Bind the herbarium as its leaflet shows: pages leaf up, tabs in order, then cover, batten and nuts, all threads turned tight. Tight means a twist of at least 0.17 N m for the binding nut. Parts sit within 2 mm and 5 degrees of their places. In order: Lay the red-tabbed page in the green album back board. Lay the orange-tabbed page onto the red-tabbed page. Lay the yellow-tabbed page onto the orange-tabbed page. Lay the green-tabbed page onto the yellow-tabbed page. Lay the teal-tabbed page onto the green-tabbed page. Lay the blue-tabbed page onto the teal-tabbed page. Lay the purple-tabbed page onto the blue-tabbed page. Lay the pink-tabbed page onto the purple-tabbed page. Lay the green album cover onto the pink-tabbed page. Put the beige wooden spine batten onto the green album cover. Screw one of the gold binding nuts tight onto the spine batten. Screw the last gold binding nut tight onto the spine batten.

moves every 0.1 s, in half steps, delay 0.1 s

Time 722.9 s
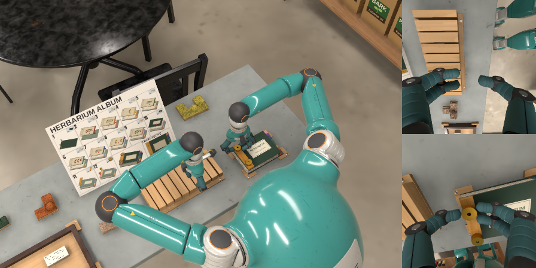C557 R519896488500600499590500544024t500478630i512520631m488520631e583843525 L481869441501600500548499412029t500524630i512477630m488477631e422818393

R500500500500392500500e498488502
R500500500498392500500
R500498500498392500500
R500500500498390500500
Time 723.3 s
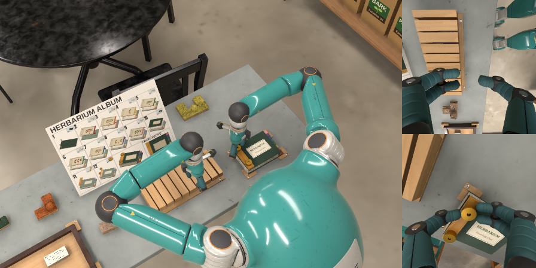C557 R519896488500600500529500596024t500478630i512520631m488520631e583841525 L481870441501600500548499412029t500524630i512477630m488477631e422818393

R500500500498392500500
R500500500498392500500
R500500498500392500500e498488500
R500500500500392500500
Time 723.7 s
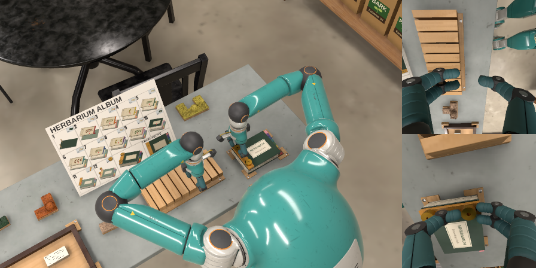C557 R519896488501600500448501586024t500478630i512520631m488520631e583841525 L481870441501600500548499412029t500524630i512477630m488477631e422818393

R500500500498392500500
R502502500498392500500
R500500500500392500500t500505500i500496500m500496500
R500500500500392500500i500495500m500495500
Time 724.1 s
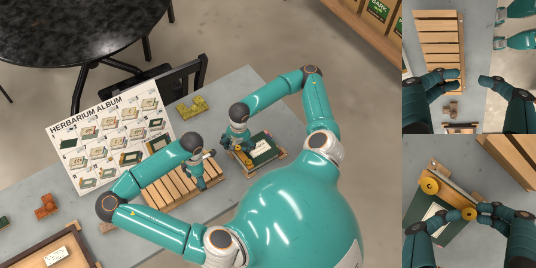C557 R519896488500600500402500520024t500479630i512520631m488520631e583839525 L481870441501600500548499412029t500524630i512477630m488477631e422818393

R500500500498400500500t500505500i500495500m500495500
R500498500498438500500t500499500i500495500m500495500
R500500500500478500500t500500498i500499499m500499499
Rt500504497i500497498m500497498
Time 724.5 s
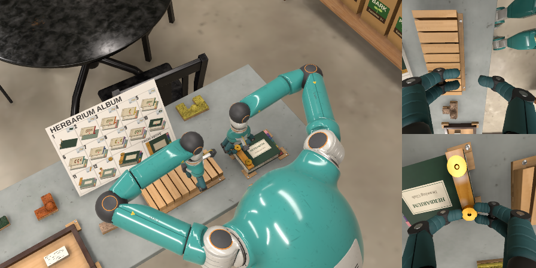C557 R519896488500600500407500462018t500480630i512515631m488516631e583838526 L481870441501600500548499412029t500524630i512477630m488477631e422818393

Rt500508496i500496497m500495497
R500498500500508500500t500508496i500495497m500494497
R500498500500546500500t500508496i500494497m500493497
R500500500502586500500e494498500
